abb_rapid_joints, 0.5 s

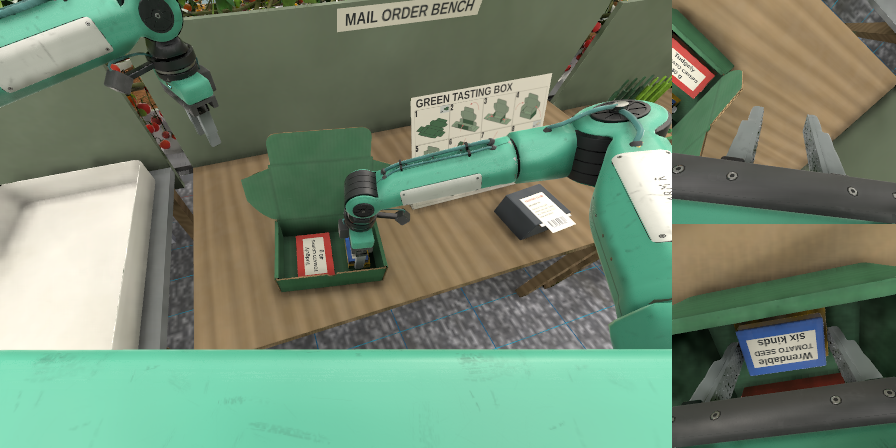R joints 86 24 -112 110 77 -69 -7, 472 -51 34, 0 0 -100, -99 -11 0, 82. L joints 98 49 -88 101 96 -97 8, 588 258 293, 0 0 -100, 71 70 0, 40. Torso joints 637. Base. Head 0 55. Camera 128 1 637, 57 0 -82, 0 -100 0
T_ROB_R: MoveAbsJ [85.7,23.8,-112.4,109.6,77.3,-68.9,-7.4], vmax, fine, tool0;
T_ROB_R: g_MoveTo 82.2;
T_ROB_L: MoveAbsJ [97.9,49.0,-87.7,101.4,96.4,-96.6,7.7], vmax, fine, tool0;
T_ROB_L: g_MoveTo 39.8;
Set_torso [637.5];
Set_base [0.0,0.0,0.0];
Set_head [0.0,55.0];

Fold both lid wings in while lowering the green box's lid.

T_ROB_R: MoveAbsJ [90.9,25.1,-109.4,113.1,82.7,-72.2,-7.5], vmax, fine, tool0;
T_ROB_L: MoveAbsJ [97.7,49.0,-87.8,101.6,96.2,-96.4,7.8], vmax, fine, tool0;
Set_torso [640.4];
Set_base [0.0,-0.1,0.0];
